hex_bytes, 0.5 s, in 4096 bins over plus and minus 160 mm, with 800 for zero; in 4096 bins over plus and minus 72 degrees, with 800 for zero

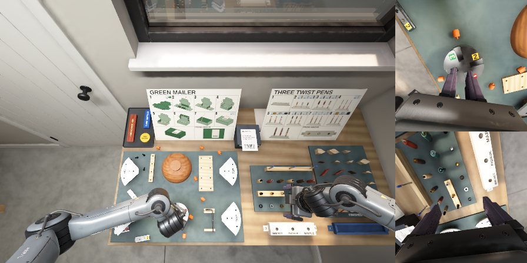R 360 783 4, 0 100 0, -17 0 -98, 94. L -86 863 -59, 0 100 0, 50 0 87, 22. Base. Head 0 69. Camera 1812, 0 93 36, 100 0 0

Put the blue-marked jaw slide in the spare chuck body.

80080080080080080000053490D99F8037FE834C2D800800800800800
